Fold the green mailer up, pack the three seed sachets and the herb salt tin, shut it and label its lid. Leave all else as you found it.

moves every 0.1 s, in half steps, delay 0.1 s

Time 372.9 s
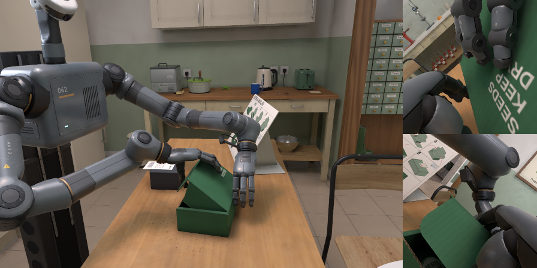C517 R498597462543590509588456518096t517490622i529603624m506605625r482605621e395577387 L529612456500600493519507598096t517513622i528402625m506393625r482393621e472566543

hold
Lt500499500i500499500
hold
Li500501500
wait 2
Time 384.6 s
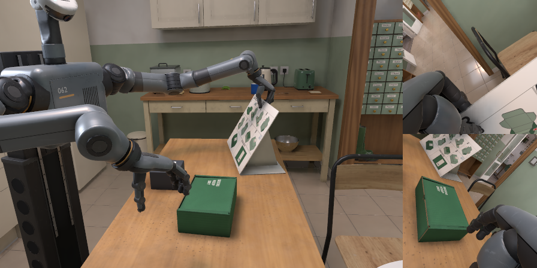C517 R476579400511599509578486561084t517496624i528597625m506598624r483597621e365533363 L570566573485599499401485496000t516465623i524450624m506448623r487449623e467539583

L494496500
L476488499i499516493
L461482498m500504498
L452478499
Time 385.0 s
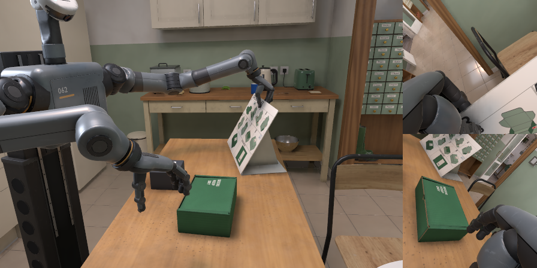C517 R476579400511599509578486561084t517496624i528597625m506598624r483597621e365533363 L568565573485599499401485496000t516465623i524451624m506449623r487450622e466539585

L452480497
L452482497
L454480496
L457472499
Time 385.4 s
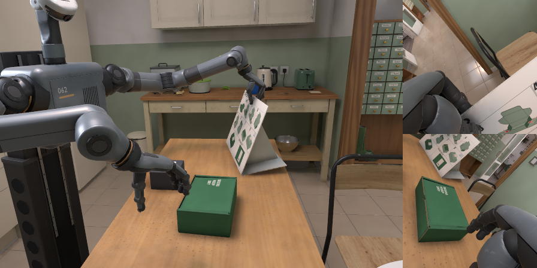C517 R476579400511599509578486561084t517496624i528597625m506598624r483597621e365533363 L558561573486599499401486496000t517465623i524451624m506450622r487451622e458539593

L459462499500504500500
L452458499500514500500
L449468500500520500500t503473488m500501499r500504498
L453494501500520500500
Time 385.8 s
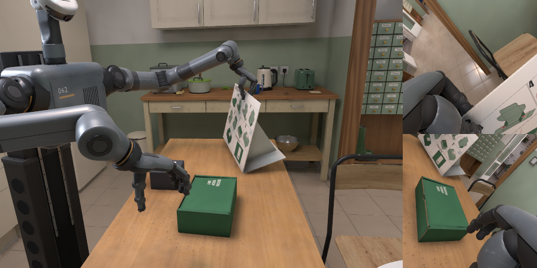C517 R476579400511599509578486561084t517496624i528597625m506598624r483597621e365533363 L549554573486599500401486500000t517465623i524451625m506451622r487454621e451537598

L468520501501514502500
L487530501501508502500
L504526499
R499500498 L520518497
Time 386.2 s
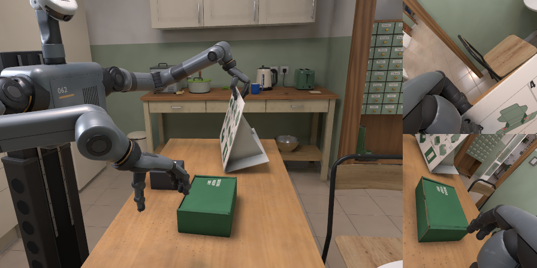C517 R476579400511599509578486561084t517496624i528597625m506598624r483597621e366533363 L542556573486599501402486511000t517465623i524450625m506450622r487453621e445540602

L535512495
L541510495
L539512496t504474489m500502500r500506496
L536512495
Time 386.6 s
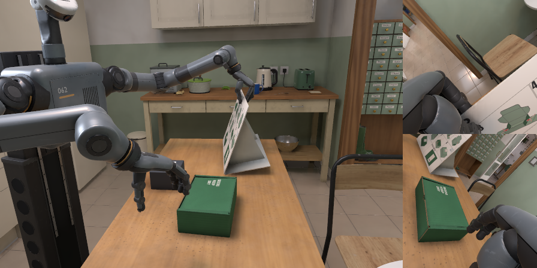C517 R476579400511599509578486561084t517496624i528597625m506598624r483597621e365533363 L548560572486599501402486511000t517464623i524451624m506449622r487451622e450540599

L533512496
L531512497
L530514495
L530516495
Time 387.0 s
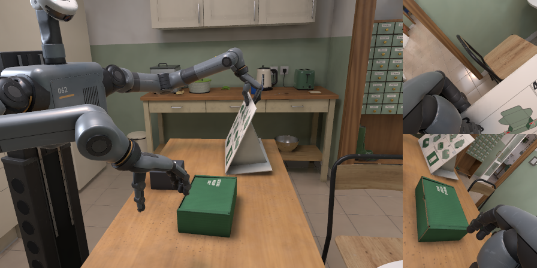C517 R476579400511599509578486561084t517496624i528597625m506598624r483597621e365533363 L556563571485599501402485511000t517464623i524451625m506449623r487450621e456540594

L525514497
L515510499
hold
hold
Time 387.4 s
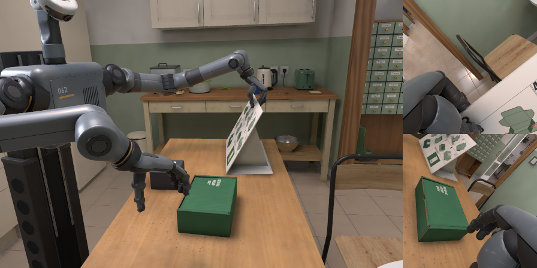C517 R476579400511599509578486561084t517496624i528597625m506598624r483597621e365533363 L561565571485599501402485511000t516465623i524450625m506449623r487450622e460541590

hold
L498506501t502482494i499511495m500502499r500505497
Lt500496499i500503499m500501500r500501499
Lt500501500i500499500m500499500r500499500
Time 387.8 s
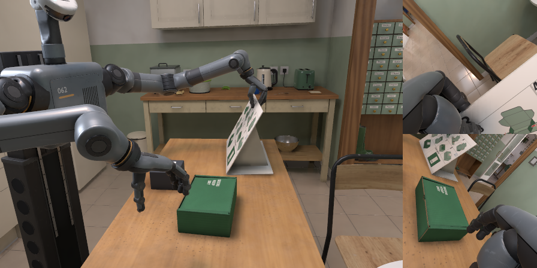C517 R476579400511599509578486561084t517496624i528597625m506598624r483597621e365533363 L561565570485599501402485511000t516465623i524450625m506449623r487450622e460541590

Lt500502500i500499500m500498500r500499500
Lt500502500i500499500m500498500r500498500
Lt500502500i500498500m500497500r500498500
Lt500506500i501490499m500492500r499492500
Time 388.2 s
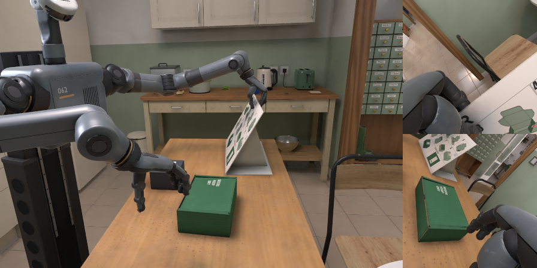C517 R476579400511599509578486561084t517496624i528597625m506598624r483597621e365533363 L561566571486599501402486511004t516467623i524448625m506447623r487447622e460541591

Lt500511500i501486498m500486501r498483499
Lt501515500i502477498m500484501r498477500
Lt501517500i502477499m500483501r498480499
Lt500515500i502482501m500483500r499488500
